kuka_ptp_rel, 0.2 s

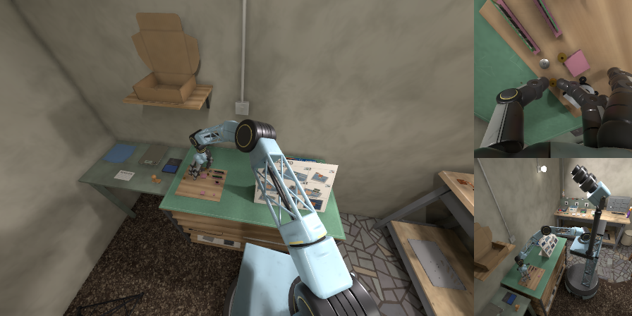R joints -32 70 30 64 -35 55 -81, 642 625 852, -1 0 -100, -83 55 1, 12, tips 0 -19 175, 30 106 170, 0 16 177, -30 107 170. Torso joints 591. Base. Head 15 48. Camera 17 224 1741, 65 17 -74, 26 -97 0

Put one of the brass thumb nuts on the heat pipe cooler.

PTP_REL {A1 0.05, A2 -0.58, A3 0.14, A4 0.13, A5 0.20, A6 0.46, A7 -0.05}
GRIP(0.0)
